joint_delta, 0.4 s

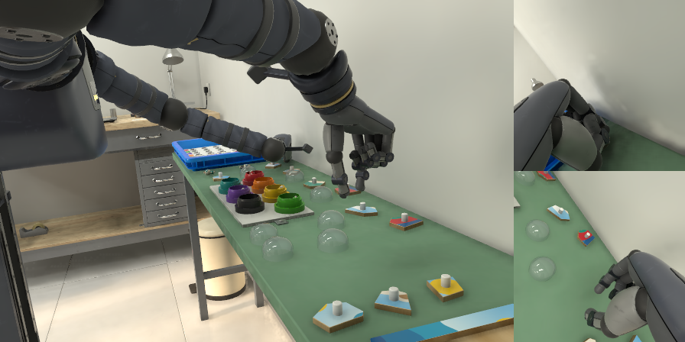R joints 107 82 -115 122 75 -47 21, 471 -310 138, 0 0 -100, 91 42 0, 12, tips 15 28 124, 15 66 125, 7 44 74, -10 41 66, -21 39 60. L joints 55 37 -77 54 -15 -77 112, 689 514 16, 34 62 -71, -35 -62 -70, 0, tips 24 -44 80, 18 -46 124, 6 -44 74, -10 -40 66, -22 -39 60. Torso joints 665. Base. Camera 179 -829 301, 27 94 -22, 95 -30 -8

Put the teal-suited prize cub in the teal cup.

R500500500499500500500501t500500500i500500500m500500500r500500500l500500500 L499527524547559490449500t500500499i498498500m500500500r500500500l500500500 B500500500
